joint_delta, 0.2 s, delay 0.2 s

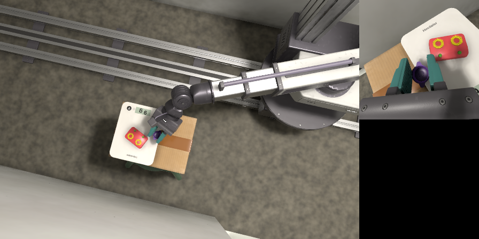R joints 66 86 86 43 -52 123, 415 -586 491, 74 -34 -58, -42 -91 0, 28. Torso joints 127. Base. Camera 524 -472 1665, -16 -4 -99, -22 97 0

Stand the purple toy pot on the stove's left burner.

R492535535495507508496
